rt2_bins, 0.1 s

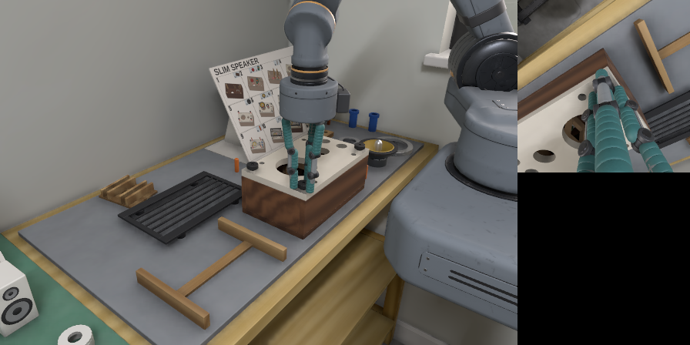R 385 -25 134, -1 -1 -100, -16 99 0, 23. Base. Camera 20 584 524, 55 -70 -47, -79 -62 0

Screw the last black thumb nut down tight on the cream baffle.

0 128 128 128 128 128 86 219 128 128 128
